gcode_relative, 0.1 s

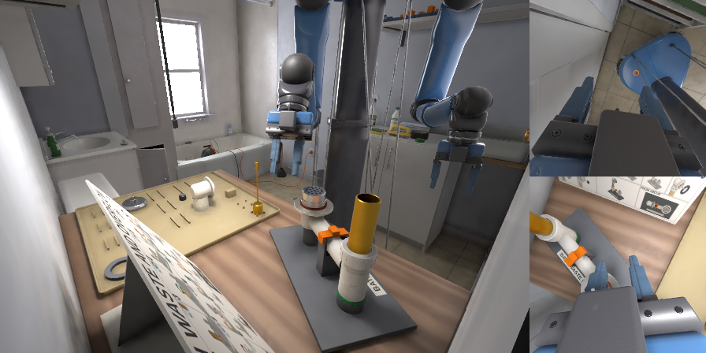R 428 -312 1072, 48 -14 -86, -28 -96 0, 34. L 308 155 970, 11 -3 -99, -64 -77 -5, 70. Base. Camera 925 -356 1268, -92 0 -39, 0 100 -1

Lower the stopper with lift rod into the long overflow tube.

T1 G91 G1 X-6.2 Y-2.9 Z1.6 A-5.7 B0.4 C4.6 S34.4
